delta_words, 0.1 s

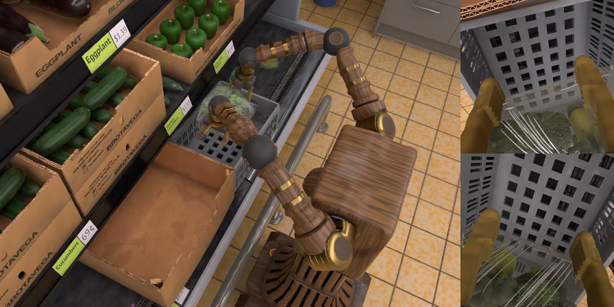R 82 1207 1151, -12 99 8, 88 15 -45, 70. L -5 1213 951, -6 98 19, -90 -14 41, 70. Camera 1493, 3 81 58, 100 -4 0

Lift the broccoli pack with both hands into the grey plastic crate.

R right 10 down 45 away 30 tipnear 1 ccw 1 L right 22 down 46 away 47 tipaway 1 cw 1 close 1
